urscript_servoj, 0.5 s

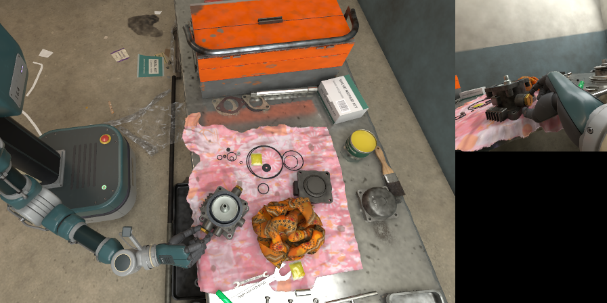R joints -6 10 37 88 109 -40 -48, 514 -388 32, 81 49 -33, 58 -57 58, 21, tips 15 22 125, 15 73 125, 6 43 75, -10 41 67, -21 40 60. Torso joints 357. Camera 553 -514 862, 8 40 -91, 99 -15 2
servoj([-0.0982, 0.1822, 0.6490, 1.5423, 1.9095, -0.7001, -0.8321])
rq_move(200)
set_thumb([0.015, 0.022, 0.125])
set_index([0.015, 0.073, 0.125])
set_middle([0.006, 0.043, 0.075])
set_ring([-0.010, 0.041, 0.067])
set_little([-0.021, 0.040, 0.060])
set_torso([0.357])

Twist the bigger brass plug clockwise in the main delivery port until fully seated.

servoj([-0.0985, 0.1828, 0.6484, 1.5426, 1.9086, -0.6998, -0.8294])
rq_move(231)
set_thumb([0.015, 0.030, 0.124])
set_index([0.015, 0.065, 0.125])
set_little([-0.021, 0.039, 0.060])
